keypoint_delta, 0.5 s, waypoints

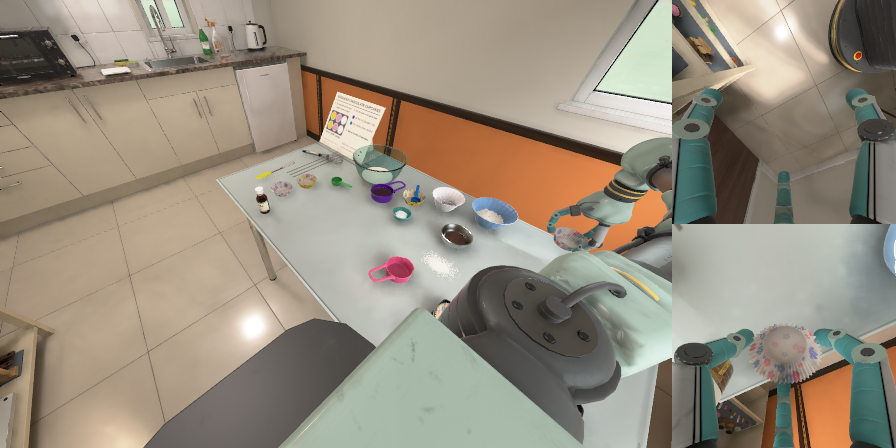R 661 476 424, 0 100 0, 35 0 93, 75, tips 0 -46 146, 40 23 147, -39 22 147. L -506 407 -446, 0 100 0, 77 0 64, 142, tips 0 82 147, 71 -41 147, -71 -41 147. Base. Head -40 45. Camera 548, 0 70 71, 100 0 0

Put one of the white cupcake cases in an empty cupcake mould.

R355452614494500509506499494t500501500i499500500m501499500 L499500501500500500500501500 B500500500 E500500
